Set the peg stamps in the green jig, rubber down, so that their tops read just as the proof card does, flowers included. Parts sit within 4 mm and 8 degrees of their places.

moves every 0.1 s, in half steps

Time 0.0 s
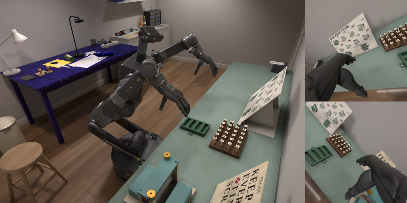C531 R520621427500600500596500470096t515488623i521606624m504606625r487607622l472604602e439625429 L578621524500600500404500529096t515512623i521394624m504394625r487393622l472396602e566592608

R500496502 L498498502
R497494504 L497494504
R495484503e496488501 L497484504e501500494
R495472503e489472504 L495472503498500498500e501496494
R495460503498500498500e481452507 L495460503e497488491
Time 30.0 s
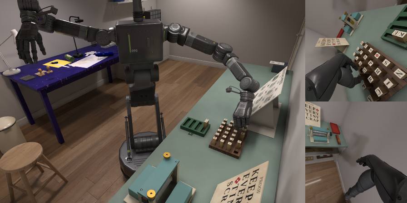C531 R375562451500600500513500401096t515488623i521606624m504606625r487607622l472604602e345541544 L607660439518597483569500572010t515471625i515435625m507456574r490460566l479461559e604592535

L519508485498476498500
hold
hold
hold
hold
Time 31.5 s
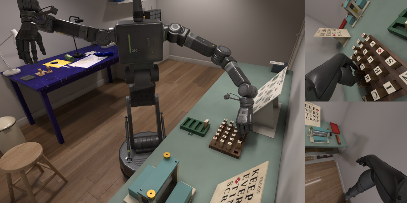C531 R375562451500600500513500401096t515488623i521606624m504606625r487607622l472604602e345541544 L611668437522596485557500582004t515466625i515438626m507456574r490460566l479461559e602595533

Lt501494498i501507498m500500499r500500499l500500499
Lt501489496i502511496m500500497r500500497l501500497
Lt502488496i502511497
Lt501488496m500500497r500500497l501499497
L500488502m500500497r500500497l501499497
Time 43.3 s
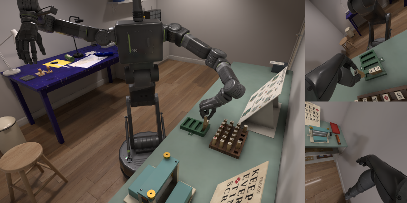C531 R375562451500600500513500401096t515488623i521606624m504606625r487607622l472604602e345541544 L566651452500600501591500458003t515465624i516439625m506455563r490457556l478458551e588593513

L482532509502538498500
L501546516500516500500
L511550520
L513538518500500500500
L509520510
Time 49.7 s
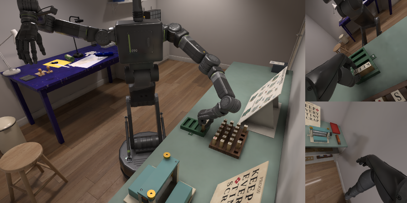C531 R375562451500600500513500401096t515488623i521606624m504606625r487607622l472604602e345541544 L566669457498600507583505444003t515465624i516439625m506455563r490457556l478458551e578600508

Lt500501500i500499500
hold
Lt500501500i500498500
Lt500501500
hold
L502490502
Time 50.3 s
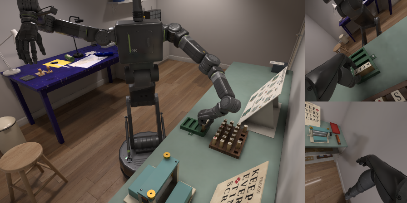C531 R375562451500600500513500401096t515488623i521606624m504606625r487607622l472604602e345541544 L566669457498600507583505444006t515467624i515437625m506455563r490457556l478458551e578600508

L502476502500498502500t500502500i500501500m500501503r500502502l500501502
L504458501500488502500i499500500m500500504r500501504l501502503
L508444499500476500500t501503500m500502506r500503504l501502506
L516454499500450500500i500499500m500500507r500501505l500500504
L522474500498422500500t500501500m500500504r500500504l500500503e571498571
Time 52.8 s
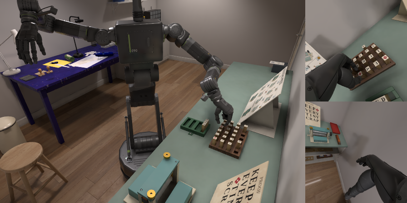C531 R375562451500600500513500401096t515488623i521606624m504606625r487607622l472604602e345541544 L589661452500600499418500557010t515471624i515435625m507457574r490460566l479461560e595613542

hold
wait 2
L500500500
hold
L500502500
hold
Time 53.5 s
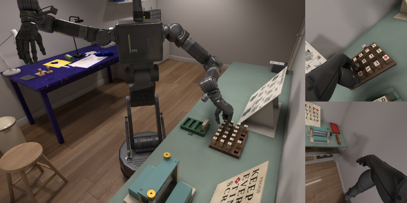C531 R375562451500600500513500401096t515488623i521606624m504606625r487607622l472604602e345541544 L589662452500600500418500557010t515471624i515435625m507457574r490460566l479461560e595614541

L500500500
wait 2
L500506500
L500514498
L500524500
L502526500
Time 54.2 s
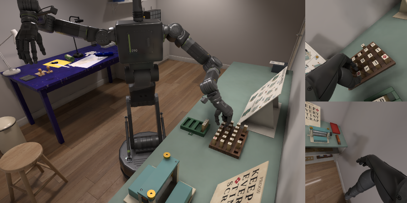C531 R375562451500600500513500401096t515488623i521606624m504606625r487607622l472604602e345541544 L588664451500600500418500557009t515471624i515435625m507457574r490460566l479461560e594615541

L502524500
L502516500
hold
hold
hold
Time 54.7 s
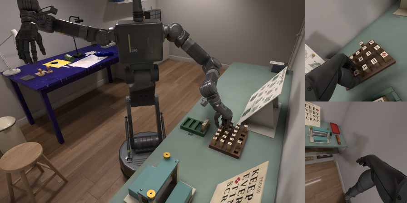C531 R375562451500600500513500401096t515488623i521606624m504606625r487607622l472604602e345541544 L589668452500600500418500557009t515471624i515435625m507457574r490460566l479461560e593616541

Lt500496500i500504500
hold
Li500504500
Lt500497500i500504500
Lt500498499i500503499r500500499
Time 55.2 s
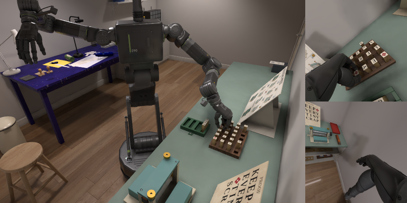C531 R375562451500600500513500401096t515488623i521606624m504606625r487607622l472604602e345541544 L589668452500600500418500557005t515468624i515438625m507456574r490460566l479461560e593616541

Lt501494498i501507498m500500498r500500497l500500498
Lt501489497i502511496m500500497
Lt501489497m500500497r500500497l501500497
L502494500t501489497m500500497r500500497l501499497
L502486500m500500497r500500497
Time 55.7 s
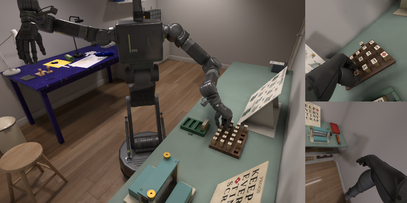C531 R375562451500600500513500401096t515488623i521606624m504606625r487607622l472604602e345541544 L589668452500600500418500557003t515467624i516440625m507456571r490460563l479461556e593616541

L502462500m500500497r500500497l500500498
L500434500m500500497r500500497l500500498
L490420498
L476428498m500500497r500499497l500499498e505480481
L448452497e490494472
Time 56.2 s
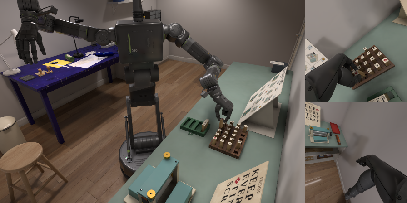C531 R375562451500600500513500401096t515488623i521606624m504606625r487607622l472604602e345541544 L587654451500600500418500557003t515466624i516440625m507456567r490460559l479460553e595612540

L418474494502500498500m500500497l500499498e470512461
L398494493e455526454
L394500492m500499498r499499499l500499499e449526453
L416510496
L445524501502500500500
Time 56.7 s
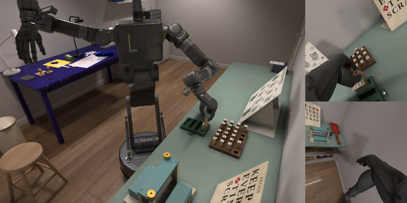C531 R375562451500600500513500401096t515488623i521606624m504606625r487607622l472604602e345541544 L564651450501600501418500557004t515466624i516440625m507455563r490459556l478459551e586616530

L479540507r500498499
L502548514
L513546516
L512530514
L505514507
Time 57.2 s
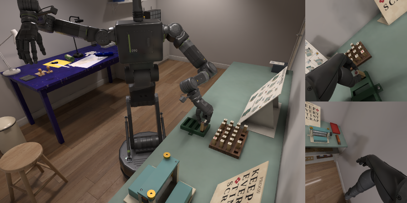C531 R375562451500600500513500401096t515488623i521606624m504606625r487607622l472604602e345541544 L563661452501600502418500557004t515466624i516440625m507455563r490457556l478458551e584620533

hold
hold
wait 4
L504498501
hold
L504498503
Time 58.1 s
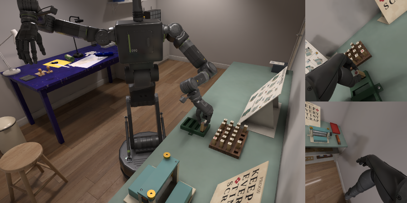C531 R375562451500600500513500401096t515488623i521606624m504606625r487607622l472604602e345541544 L563662453501600502418500557004t515466624i516440625m507455563r490457556l478458551e584620533

hold
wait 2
L504502503500498500500
L505504505500496500500
L507506505
L506508503500498502500
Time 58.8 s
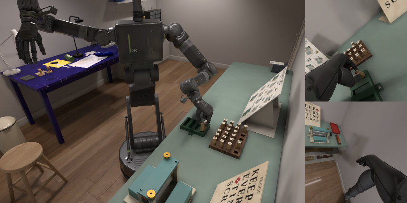C531 R375562451500600500513500401096t515488623i521606624m504606625r487607622l472604602e345541544 L564663453501600502417500556004t515466624i516440625m507455563r490457556l478458551e584621534

L504510503
L502512502
L502512500
L502512500
L502512502
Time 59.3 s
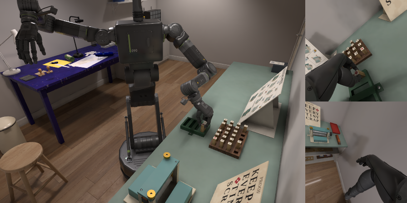C531 R375562451500600500513500401096t515488623i521606624m504606625r487607622l472604602e345541544 L564665453500600502417499555004t515466624i516440625m507455563r490457556l478458551e584621535

L502512502
L502510502
L502506500t502489497
L502504500
hold
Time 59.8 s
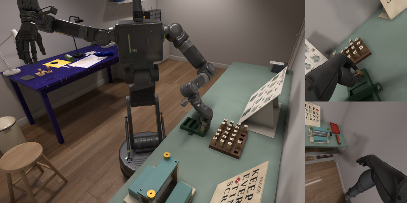C531 R375562451500600500513500401096t515488623i521606624m504606625r487607622l472604602e345541544 L564668454500600502417499555004t515466624i516440625m507455563r490457556l478458551e584622535

hold
Lt501490497i501509497
Lt501496499i501504499
Lt500501500i500499500
hold
Lt500502500i500499500
Li500499500
hold
L502490500
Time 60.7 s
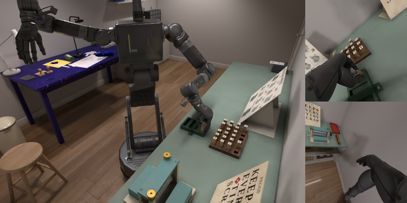C531 R375562451500600500513500401096t515488623i521606624m504606625r487607622l472604602e345541544 L564668454500600502417499555007t515469624i516438625m507455563r490457556l478458551e584622535

L502480500t500501500i500499500m500500502r500501502l500501502
L509462493m500500504r500502506l500501503
L517450485i499498500m500501504r500501504l501503504e513478484
L534456465498500500500t500501500m499501507r500503504l501501505e512474478
L547476447m499500504r500502504l500500503e507476473
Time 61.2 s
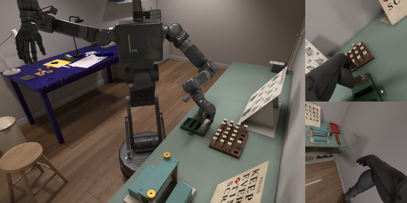C531 R375562451500600500513500401096t515488623i521606624m504606625r487607622l472604602e345541544 L566660452500600501417499555009t515470624i515436625m507456567r490459560l478461555e586618532

L557498437498502500500m499499504l500500503
L557510437m500500502
L545514451498502500500m500500502r500500502
L527510470m500500502l501500501
L512506488m500500502r500499501
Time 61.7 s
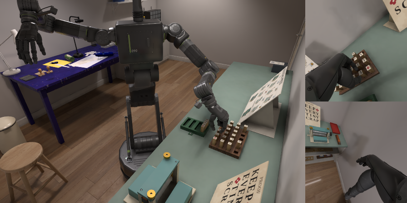C531 R375562451500600500513500401096t515488623i521606624m504606625r487607622l472604602e345541544 L578661437500600501417500556010t515470624i515435625m506456572r490461565l479461559e584615526

Lr500499501
hold
hold
hold
L500508500500502500500
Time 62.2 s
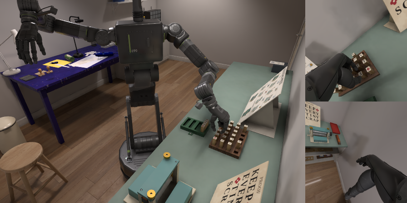C531 R375562451500600500513500401096t515488623i521606624m504606625r487607622l472604602e345541544 L579661437500600500417500556010t515470624i515435625m506456574r490460566l479461559e584616526

L500516500
L500526502
L500526502
L500524502
L502516500t500498500i500502500
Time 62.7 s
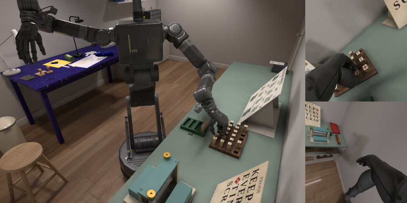C531 R375562451500600500513500401096t515488623i521606624m504606625r487607622l472604602e345541544 L578667437500600500418500557010t515470624i515435625m506456574r490460566l479461559e583617527

Lt500496500i501505500
hold
Lt500497500i501505500
Lt500499500i500502500
Lt500495498i500506498m500500499r500500499l500500499
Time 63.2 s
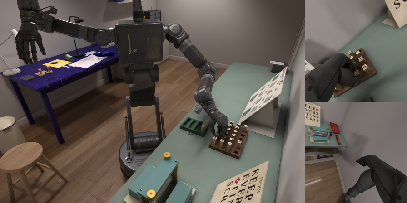C531 R375562451500600500513500401096t515488623i521606624m504606625r487607622l472604602e345541544 L578668437500600500418500557005t515468624i516439626m506456574r490460566l479461559e583618527

Lt501490497i501510496m500500497r500500497l500500497
Lt501489496i502511496
L502498502t501488497m500500497r500500497
L502488502m500500497r500500497l501499498
L502474502m500500497l501499498
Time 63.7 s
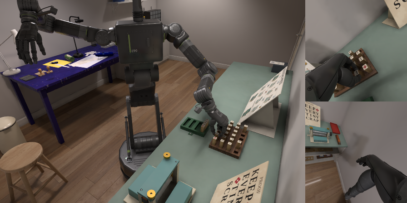C531 R375562451500600500513500401096t515488623i521606624m504606625r487607622l472604602e345541544 L578667437500600500418500557003t515467624i516441625m506456569r490460562l479460555e583617527

L502444500m500500497r500500497l501499498
L502422502500504502500m500500497r500500497l500500498
L499418506500518502500e534468506
L496440513500536500500m500500497r500499498l500500498
L492466525500564500500
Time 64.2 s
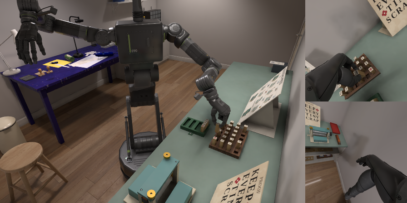C531 R375562451500600500513500401096t515488623i521606624m504606625r487607622l472604602e345541544 L577651438500600500428500570003t515466624i516440625m506456565r491460558l479460553e589612528

L488488533500588502500m500500497r499499498l500499498
L486498538500604502500
L483500540500608502500
L484498538500606502500m500499499r500498499l500499500
L484498538500606502500e541444535
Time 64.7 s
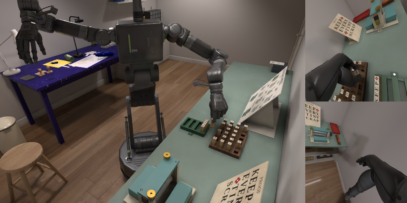C531 R375562451500600500513500401096t515488623i521606624m504606625r487607622l472604602e345541544 L573651447500600501507499600004t515466624i516440625m507455563r490458556l478458551e602603544

L484498534499602504500e534436514
L486498532499598504500e522448500
L486500532499596504500
L484500534500600502500
L482500534500604502500
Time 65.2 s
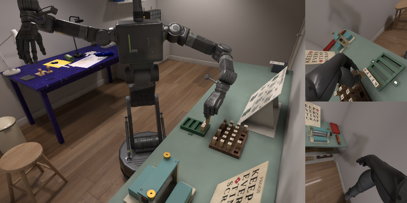C531 R375562451500600500513500401096t515488623i521606624m504606625r487607622l472604602e345541544 L569651456500600501579499561004t515466624i516440625m507455562r490457556l478458551e606595544

L482498535502608502500
L482498535502608502500
L480498537502612500500
L482500537502608500500
L482500535502602500500e467496442
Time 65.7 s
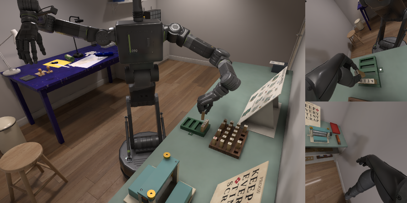C531 R375562451500600500513500401096t515488623i521606624m504606625r487607622l472604602e345541544 L565651464500600501599500483004t515466624i516440625m507455562r490457556l478458551e599598531

L487508528502582500500
L492520521502556498500
L501538518502530498500
L509550520
L513546518t502489497
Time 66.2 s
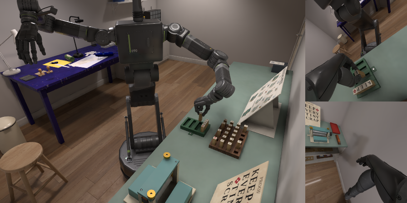C531 R375562451500600500513500401096t515488623i521606624m504606625r487607622l472604602e345541544 L564659470501600501582500443004t515466624i516440625m507455562r490457556l478458551e595599525

L510532514
L505516507
hold
L502500502
hold
hold
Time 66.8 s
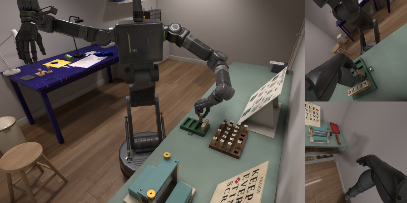C531 R375562451500600500513500401096t515488623i521606624m504606625r487607622l472604602e345541544 L565662471501600502582500443004t516466624i516440625m507455562r490457556l478458551e595601526

hold
L502502502498500498500
L501506504497498495500
L501508506
L501510504
L502510502
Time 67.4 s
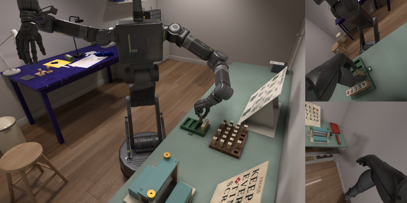C531 R375562451500600500513500401096t515488623i521606624m504606625r487607622l472604602e345541544 L565663472503600500583498444004t516466624i516440625m507455562r490457556l478458551e596601528

L502512502
L502512502
L502512502
L502510502498500498500
L499508504
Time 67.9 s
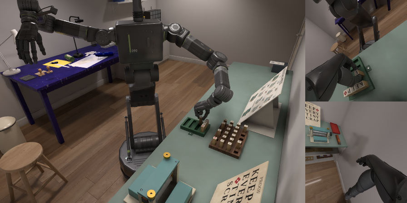C531 R375562451500600500513500401096t515488623i521606624m504606625r487607622l472604602e345541544 L565667472503600500583497444004t516466624i516440625m507455562r490457556l478458551e595602528

L499506504498500498500
L502504502
L502502500
hold
hold
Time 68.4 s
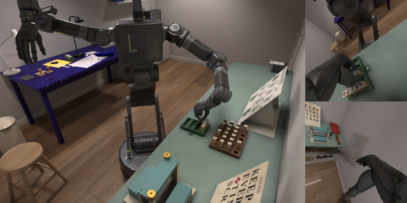C531 R375562451500600500513500401096t515488623i521606624m504606625r487607622l472604602e345541544 L565668472504600499583496444004t516466624i516440625m507455562r490457556l478458551e595603528

hold
Lt501494498i500505498
Lt499500500i500501500
Lt500501500i500499500
Lt500502500i500499500
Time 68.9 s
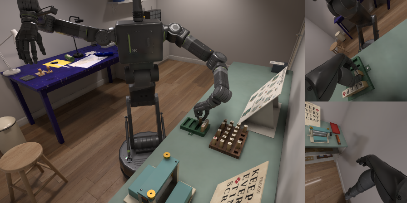C531 R375562451500600500513500401096t515488623i521606624m504606625r487607622l472604602e345541544 L565668472504600499583496444006t515468624i516439625m507455562r490457556l478458551e595603528

Lt500502500i500498500
hold
Lt500501500m500500501
Lt500501500m500500502r500502503l500500503
L502492502t500501500i499499500m500502507r500502506l501502505
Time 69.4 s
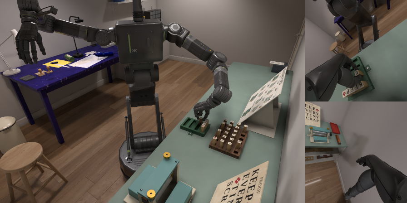C531 R375562451500600500513500401096t515488623i521606624m504606625r487607622l472604602e345541544 L565668472504600499583496444009t515470624i516437625m507455564r490459558l478458553e595603528

L502482502m500501505r500501504l501503504
L503466496500492500500m500501507r500500502l501502504
L506452487500478500500m500500505r500500502l500500503
L513454472500454500500m500500505
L521472457500426502500r500500502l500500502
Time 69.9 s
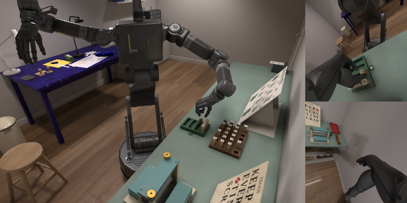C531 R375562451500600500513500401096t515488623i521606624m504606625r487607622l472604602e345541544 L567659468505600500593496463009t515470624i515436626m507457573r490459563l478460558e597600529

L525490445500404502500r500500502e518492525
L529498438500392502500r500500502
L529498436498390502500r500500502
L529500436498390502500
L531500438496390501500
